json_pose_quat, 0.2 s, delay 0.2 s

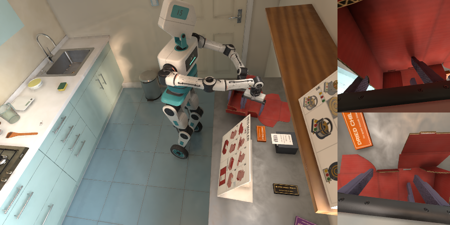R 616 -87 60, -5 -3 -100, -99 11 5, 122. L 499 -37 19, 4 -56 -83, 100 6 0, 104. Base. Camera 764 -1188 1279, -43 53 -73, 87 47 -17
{"right": {"position": [0.616, -0.087, 0.060], "rotation": [0.030, 0.667, -0.744, -0.004], "gripper": 0.122}, "left": {"position": [0.499, -0.037, 0.019], "rotation": [0.214, 0.656, 0.696, -0.198], "gripper": 0.104}, "base": [0.000, 0.000, 0.000]}

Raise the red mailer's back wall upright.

{"right": {"position": [0.597, -0.089, 0.047], "rotation": [0.029, 0.668, -0.744, -0.002]}, "left": {"position": [0.498, -0.037, 0.005], "rotation": [0.193, 0.655, 0.700, -0.209], "gripper": 0.105}}
